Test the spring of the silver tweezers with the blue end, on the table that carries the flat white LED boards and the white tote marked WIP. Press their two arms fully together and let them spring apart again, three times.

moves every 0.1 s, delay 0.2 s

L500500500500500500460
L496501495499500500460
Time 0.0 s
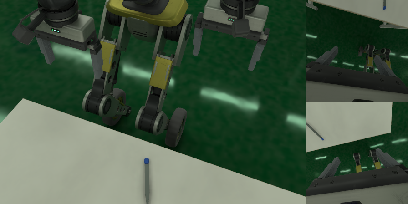C550 R457614367500600500407500537110e405569416 L538608369500600500407500537110e595560412

L489504487498500501460
L482507478497500502460
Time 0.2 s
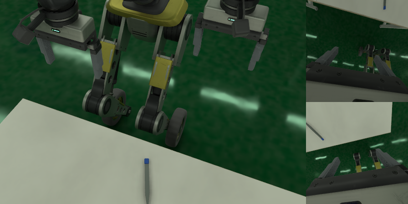C550 R457614367500600500407500537110e405569416 L538608368500600499407500537078e595559412

L476509472495500502460
L473511468494500502460
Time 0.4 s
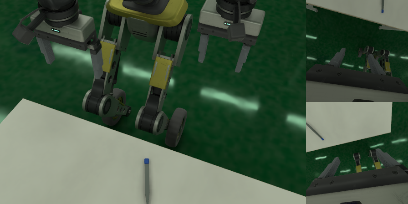C550 R457614367500600500407500537110e405569416 L533610362498600497407500537029e591556409

L470514465493500503500
L470517463493500503500
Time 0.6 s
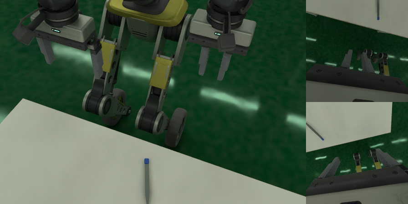C550 R457614367500600500407500537110e405569416 L528612356498600493407500537000e586551405

L470519463493500503500
L471522464493500503500
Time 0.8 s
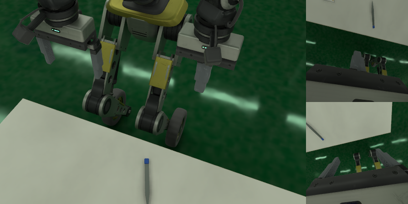C550 R457614367500600500407500537110e405569416 L521616348496599489407500537000e579549399

L472525466493500503500
L473528468492500503500
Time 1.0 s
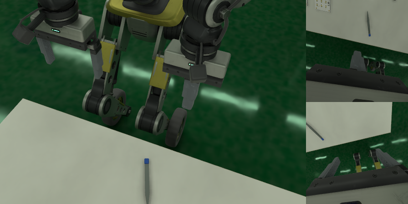C550 R457614367500600500407500537110e405569416 L515621341494599484407500537000e572548393

L474530469492500504500
L477532472493500504500
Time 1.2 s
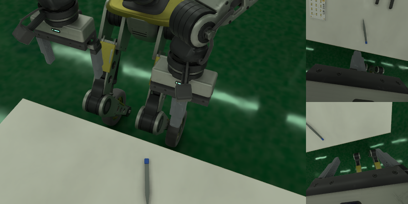C550 R457614367500600500407500537110e405569416 L509627334492597479407501537000e566549388

L481533476494500503500
L486529482495500502500e484515485
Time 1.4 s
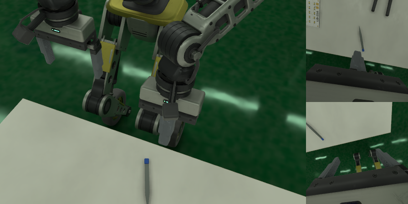C550 R457614367500600500407500537110e405569416 L504634327490596474407500537000e560552383

L490523487495500502500e493517488
L494514492e498513493
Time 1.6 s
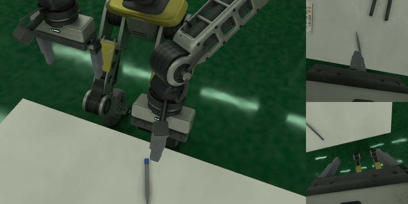C550 R457614367500600500407500537110e405569416 L500641323489595471407500537000e556555380

hold
hold
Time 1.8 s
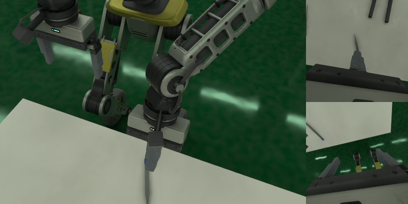C550 R457614367500600500407500537110e405569416 L499644322488594469407500537000e556558378

hold
L500502498
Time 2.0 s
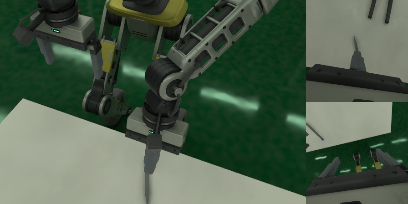C550 R457614367500600500407500537110e405569416 L499644321487594468407500537000e556558378

L497507492
L495513487
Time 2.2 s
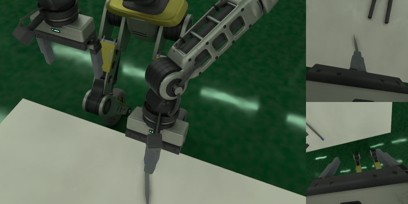C550 R457614367500600500407500537110e405569416 L499645321487594468407500537000e556559378

L495520487
L496524491
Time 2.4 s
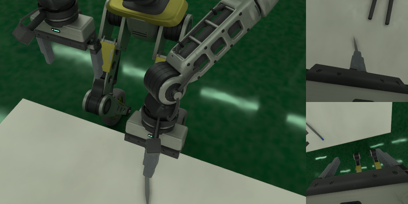C550 R457614367500600500407500537110e405569416 L498647318487594469407500537000e553561376

L498521496
L500516499
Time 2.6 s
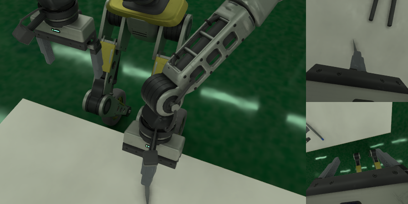C550 R457614367500600500407500537110e405569416 L497652316487594469407500537000e551564374

L501512500
L500509500
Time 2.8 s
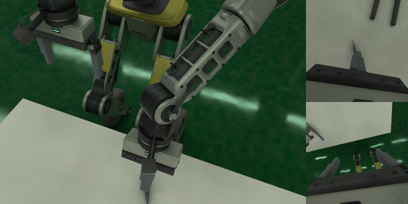C550 R457614367500600500407500537110e405569416 L497656316487594469407500537000e550566373

hold
hold
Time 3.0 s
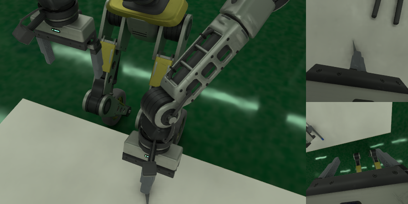C550 R457614367500600500407500537110e405569416 L497657316487594468407500537000e549566373

L500501500
L500497500
L500493500
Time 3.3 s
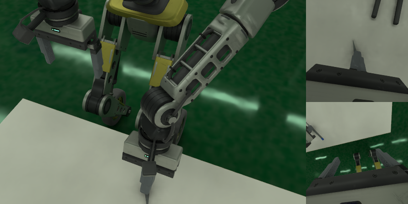C550 R457614367500600500407500537110e405569416 L497657316487594468407500537000e549566373

L500491501
L500494500
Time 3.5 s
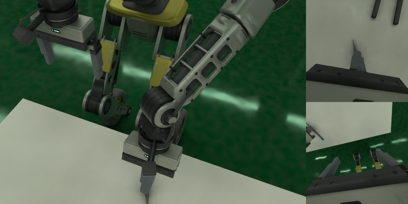C550 R457614367500600500407500537110e405569416 L497656316487594469407500537000e550566373

hold
L500504500
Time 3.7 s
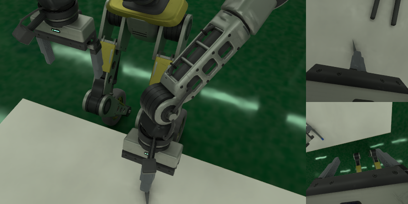C550 R457614367500600500407500537110e405569416 L497654316487594468407500537000e550565374

L500508500
L500509500
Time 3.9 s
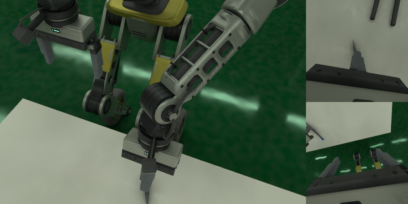C550 R457614367500600500407500537110e405569416 L497655316487594468407500537000e550565374

L500507500
L500504500
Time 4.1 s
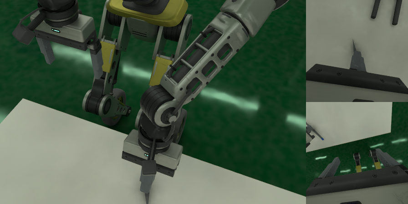C550 R457614367500600500407500537110e405569416 L497657316487594468407500537000e549566373

hold
L500500500
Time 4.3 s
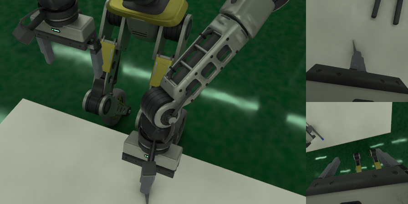C550 R457614367500600500407500537110e405569416 L497657316487594468407500537000e549566373

L500497500
L500493500
L500491500
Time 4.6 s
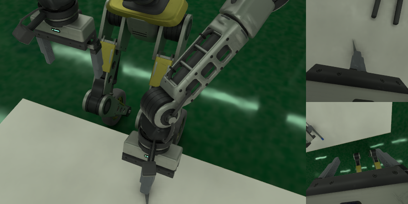C550 R457614367500600500407500537110e405569416 L497657316487594469407500537000e549566373

L500494500
L500499500
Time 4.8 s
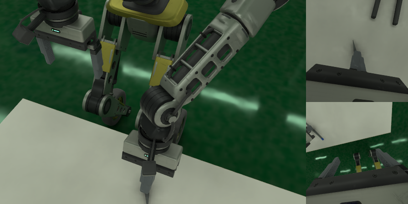C550 R457614367500600500407500537110e405569416 L497655316487594468407500537000e550565374

L500504500
L500508500
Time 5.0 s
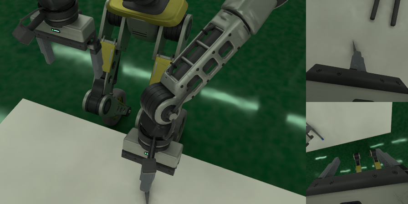C550 R457614367500600500407500537110e405569416 L497654316487594468407500537000e550565374

L500509500
L500507500
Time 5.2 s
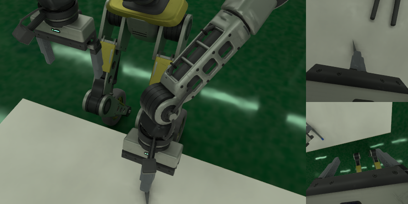C550 R457614367500600500407500537110e405569416 L497655316487594469407500537000e550566373

L500504500
hold
